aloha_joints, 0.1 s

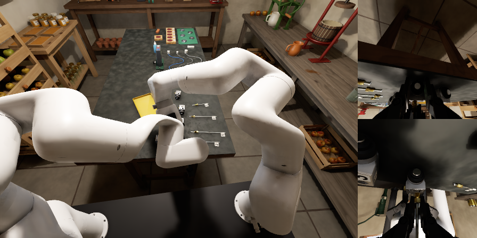R joints 45 25 -9 96 14 101 12, 348 -46 68, -64 -23 -73, 34 -94 -1, 10. L joints 50 5 19 132 -44 49 -65, 306 -53 30, 48 13 -87, -26 97 0, 27. Camera -26 -10 661, 63 -8 -77, -13 -99 0
[0.874, 0.086, 0.329, 2.302, -0.761, 0.861, -1.137, 0.30, 0.779, 0.438, -0.157, 1.682, 0.250, 1.756, 0.208, 0.11]

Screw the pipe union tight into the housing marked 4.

[0.874, 0.087, 0.329, 2.301, -0.759, 0.861, -1.135, 0.00, 0.727, 0.340, -0.215, 1.845, 0.439, 1.637, 0.433, 0.00]
